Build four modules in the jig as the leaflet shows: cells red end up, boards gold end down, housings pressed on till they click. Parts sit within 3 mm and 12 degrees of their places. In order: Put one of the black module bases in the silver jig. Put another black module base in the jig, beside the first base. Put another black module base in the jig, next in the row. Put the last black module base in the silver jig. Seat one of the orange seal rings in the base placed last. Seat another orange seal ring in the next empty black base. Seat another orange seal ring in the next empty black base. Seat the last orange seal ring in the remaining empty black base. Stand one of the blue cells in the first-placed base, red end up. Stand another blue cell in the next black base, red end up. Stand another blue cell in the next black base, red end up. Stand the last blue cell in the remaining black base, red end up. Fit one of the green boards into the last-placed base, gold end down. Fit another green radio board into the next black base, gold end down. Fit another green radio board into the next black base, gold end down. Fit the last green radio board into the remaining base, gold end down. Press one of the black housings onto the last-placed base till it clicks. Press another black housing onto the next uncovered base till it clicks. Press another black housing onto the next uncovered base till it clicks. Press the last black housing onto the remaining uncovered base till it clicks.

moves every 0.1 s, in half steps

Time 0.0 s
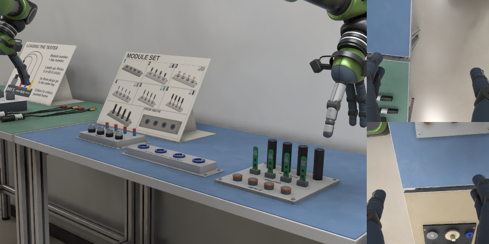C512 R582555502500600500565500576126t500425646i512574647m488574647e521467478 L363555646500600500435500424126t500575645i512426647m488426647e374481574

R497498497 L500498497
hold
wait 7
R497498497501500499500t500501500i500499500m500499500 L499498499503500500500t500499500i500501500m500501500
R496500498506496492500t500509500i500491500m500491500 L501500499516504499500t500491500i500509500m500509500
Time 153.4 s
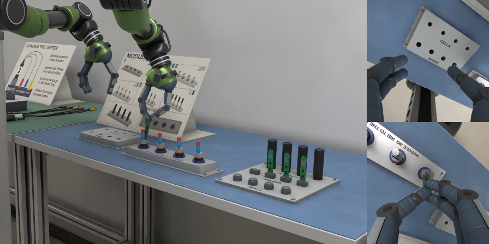C512 R477573613474595482403475507000t500496643i512505646m488502645e465487543 L434560656500600501595500470060t500539646i512462647m488462647e384500581

R486502489513500479500
R484504490513500479500
R486504489513496482500
R486506492510492484500
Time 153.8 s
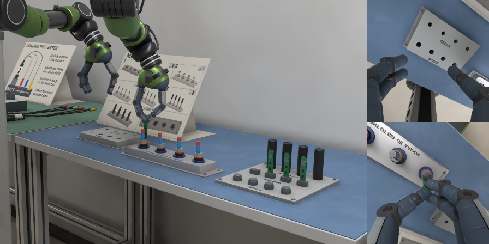C512 R475574612486598489401486505000t500496643i512505646m488502645e461491536 L434560657500600501595500470060t500539646i512462647m488462647e384500581

R492504492507492490500
hold
hold
R501500499501498499500
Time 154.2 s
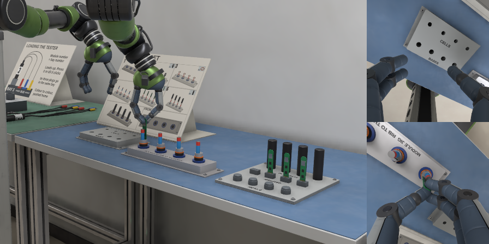C512 R474575611491599492400491501000t500496643i512505646m488502645e460493533 L434560657500600501595500470060t500539646i512462647m488462647e384500581

hold
hold
hold
Rt500505498i500496498m500496498
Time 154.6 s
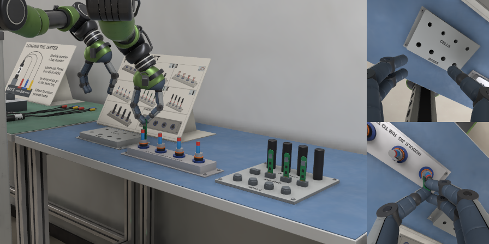C512 R474575611491599492400491501000t500496643i512505646m488502645e460493533 L434560657500600501595500470060t500539646i512462647m488462647e384500581

Rt500501500i500499500m500499500
R500498497t500499500i500501500m500501500
Rt500497500i500503500m500503500
Rt500496500i500504500m500504500
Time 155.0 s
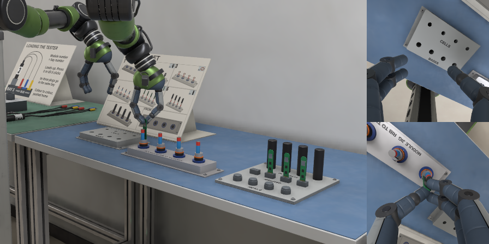C512 R474575611491599492400491501000t500494644i512507646m488504646e460493533 L434560657500600501595500470060t500539646i512462647m488462647e384500581

Rt500493500i500507500m500508500
Rt500493501i500508501m500509501
Rt500494501i500505500
Rt500496501
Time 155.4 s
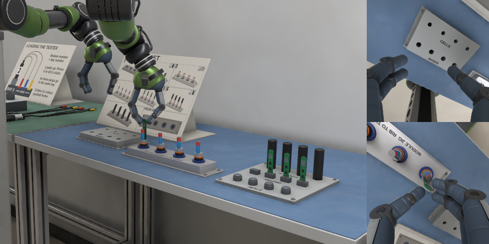C512 R474575611491599492400491501010t500486645i512514646m488513646e460493533 L434560657500600501595500470060t500539646i512462647m488462647e384500581

Rt500497501i500501500m500503500
R500496497
R500490497m500501500
R500482497
R500472497
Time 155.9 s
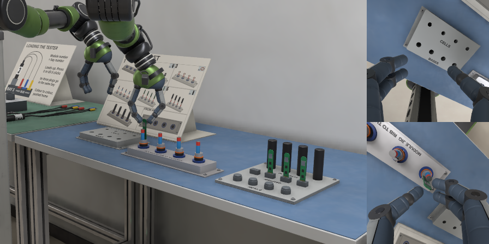C512 R474574611491599492400491501013t500484645i512515646m488515646e460493532 L434560657500600501595500470060t500539646i512462647m488462647e384500581

R506466492t500499500m500501500
R523466480
R547472465
R575484445500502500500
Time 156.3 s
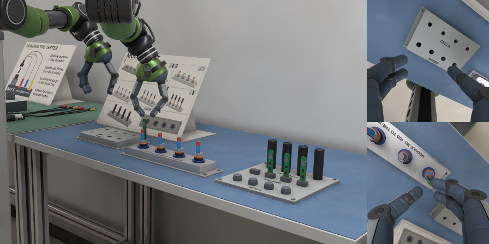C512 R477569609491599492400491501014t500484645i512515646m488516646e461494529 L434560657500600501595500470060t500539646i512462647m488462647e384500581

R596496429
R609504419501502499500
R615506417
R615508417503500497500
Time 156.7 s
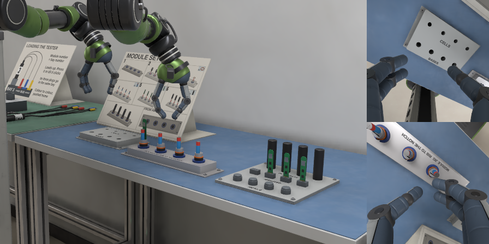C512 R494569597491599493400491502015t500484645i512515646m488516646e464498518 L434560657500600501595500470060t500539646i512462647m488462647e384500581

R616508415503502497500
R616508415501502496500
R616508415501502496500
R616508415501502496500
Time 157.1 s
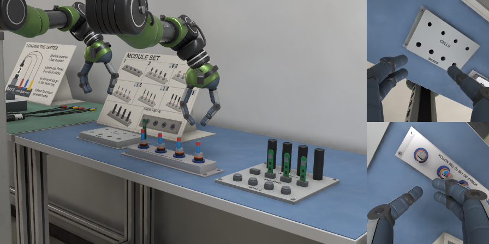C512 R513570584492599494400492502015t500484645i512515646m488516646e466500509 L434560656500600501595500470060t500539646i512462647m488462647e384500581

R616508415
R615508417503502497500
R615508417
R615508417501502496500
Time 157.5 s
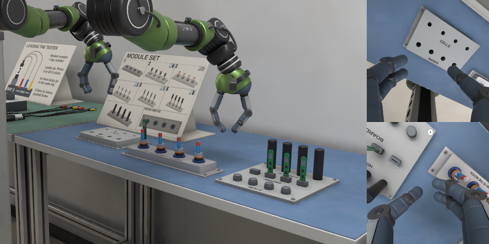C512 R533571570493600495400493503015t500484645i512515646m488516646e468500505 L434560656500600501595500470060t500539646i512462647m488462647e384500581

R613508418501502496500
R605510424
R586512436501500496500
R559516455
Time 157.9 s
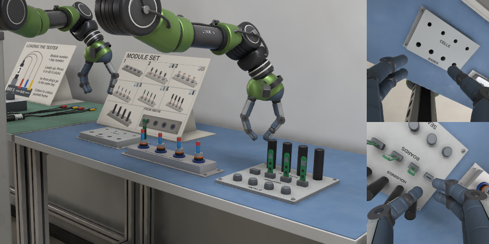C512 R550573558494600496400494504015t500484645i512515646m488516646e472500505 L434560656500600501595500470060t500539646i512462647m488462647e384500581

R535516473
hold
hold
hold
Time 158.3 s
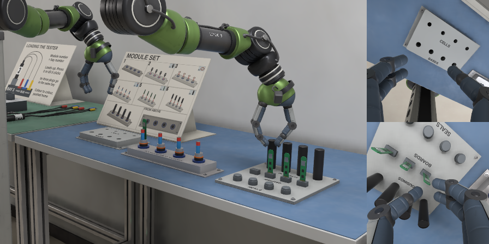C512 R555576554495600496400495504015t500484645i512515646m488516646e474499505 L434560656500600501595500470060t500539646i512462647m488462647e384500581

hold
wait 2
R497500500
hold
hold
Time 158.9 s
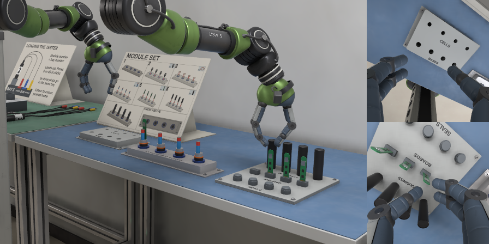C512 R555576555495600496400495504015t500484645i512515646m488516646e474499505 L434560656500600501595500470060t500539646i512462647m488462647e384500581

hold
R500510500
R500520500
R500528500
R499528499
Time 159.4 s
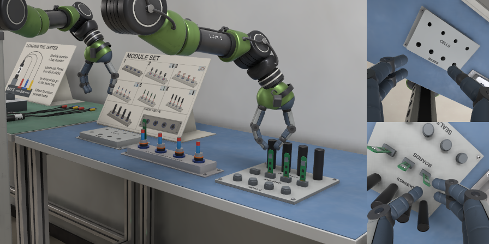C512 R555579555495600496400495504015t500484645i512515646m488516646e475499506 L434560656500600501595500470060t500539646i512462647m488462647e384500581

R499522499
R499516499
hold
hold
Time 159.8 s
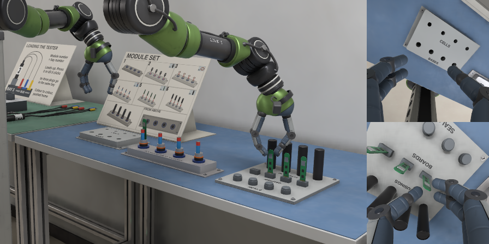C512 R555582555495600496400495504015t500484645i512515646m488516646e475499506 L434560656500600501595500470060t500539646i512462647m488462647e384500581

hold
Rt500504500i500497500m500496500
Rt500505500i500496500
Rt500505500i500496500m500495500
Rt500505500i500496500m500495500
